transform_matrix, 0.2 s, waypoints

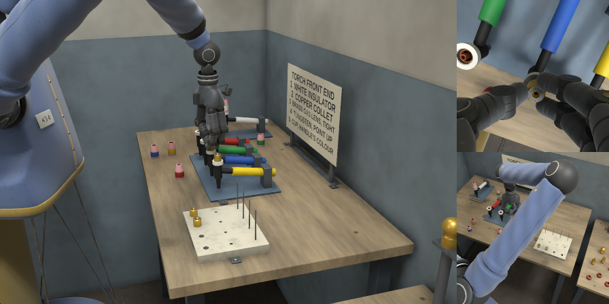R 608 46 139, 0 -1 -100, 61 -79 0, 7, tips 0 -16 177, 15 13 177, -15 15 178. Base. Camera 731 -1221 611, -5 93 -37, 100 4 -2
matrix: 0.789 0.615 -0.005 0.608 0.615 -0.789 -0.005 0.046 -0.007 0.001 -1.000 0.139; gripper: 0.007; thumb: 0.000 -0.016 0.177; index: 0.015 0.013 0.177; middle: -0.015 0.015 0.178
base: 0.000 0.000 0.000

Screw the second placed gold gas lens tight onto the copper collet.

matrix: 0.973 0.232 -0.008 0.609 0.232 -0.973 -0.002 0.046 -0.008 0.000 -1.000 0.140; gripper: 0.000; thumb: 0.000 -0.001 0.170; index: 0.015 0.004 0.174; middle: -0.015 0.004 0.174
